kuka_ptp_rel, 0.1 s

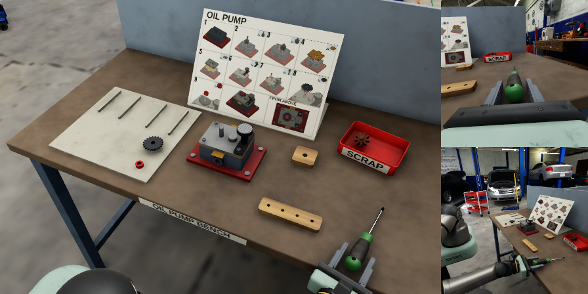R joints 121 105 54 127 -59 -31 118, 430 -307 16, 98 -21 -6, -21 -98 0, 50. Torso joints 587. Camera -47 -217 741, 64 31 -70, 43 -90 -1

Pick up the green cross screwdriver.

PTP_REL {A1 -0.27, A2 0.09, A3 0.13, A4 -0.23, A5 0.14, A6 -0.03, A7 -0.05}
